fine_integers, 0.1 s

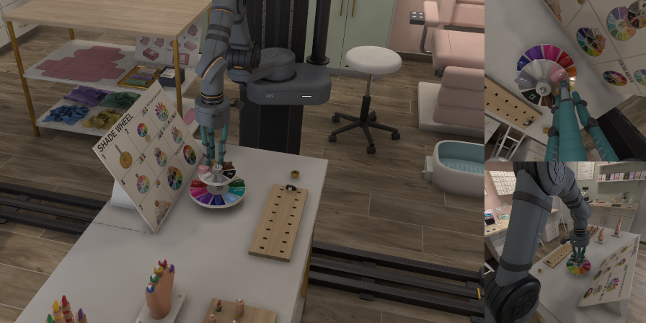R 496 -208 118, 0 0 -100, -26 -97 0, 29. Base. Camera 1769 -139 985, -82 1 -57, 1 100 1
49554,-20814,11772,-31138,4089,-11,2899,0,0,0

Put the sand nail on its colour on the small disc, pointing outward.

49574,-20591,13372,-31120,4224,-11,2929,3,-17,-1
